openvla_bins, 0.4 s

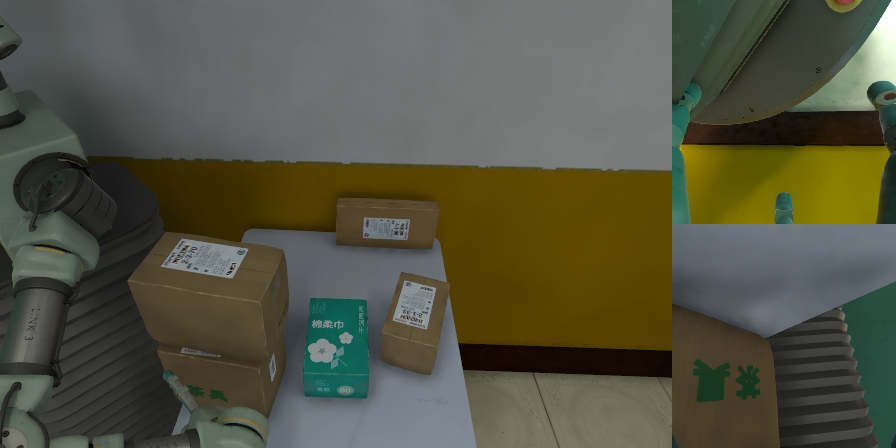R -265 381 828, -53 29 80, -85 -14 -52, 142, tips 0 -108 128, 95 55 129, -96 55 128. L -732 388 1473, 8 73 68, -91 34 -25, 142, tips 0 82 147, 71 -41 147, -71 -41 147. Camera 1598, 1 -79 -62

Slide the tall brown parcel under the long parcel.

135 111 149 128 128 128 255 128 127 127 128 128 128 128 128 128 128 128 128 128 128 128 255 128 128 128 128 128 128 128 128 128
